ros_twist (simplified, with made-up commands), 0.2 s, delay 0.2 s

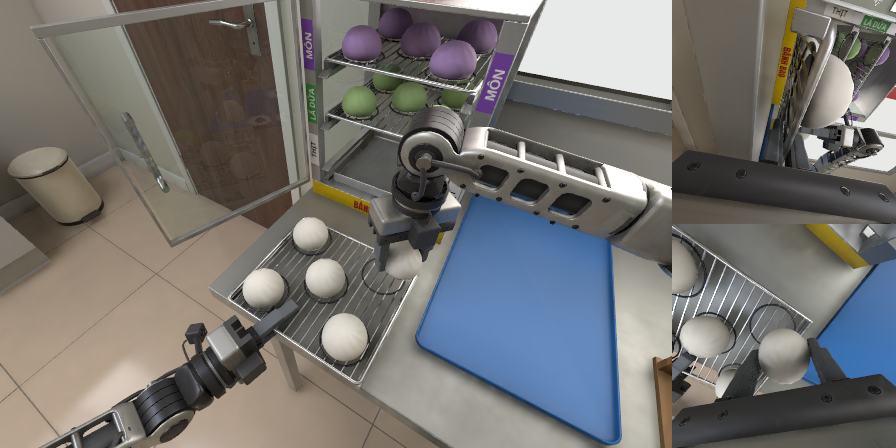R 416 -84 100, -1 0 -100, 31 -95 0, 61. L 351 93 29, 72 -70 1, -2 0 100, 5. Base. Head 3 47. Camera 120 5 490, 68 4 -73, 5 -100 0

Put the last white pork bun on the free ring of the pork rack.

right_twist: {linear: {x: 0.004, y: 0.008, z: -0.028}, angular: {x: 0.00, y: 0.00, z: 0.00}}
right_gripper: {position: 0.060}
left_twist: {linear: {x: 0.000, y: 0.000, z: 0.000}, angular: {x: 0.00, y: 0.00, z: 0.00}}
left_gripper: {position: 0.000}
cmd_vel: {linear: {x: 0.000, y: 0.000}, angular: {z: 0.00}}
head: {pan: 0.00, tilt: 0.00}
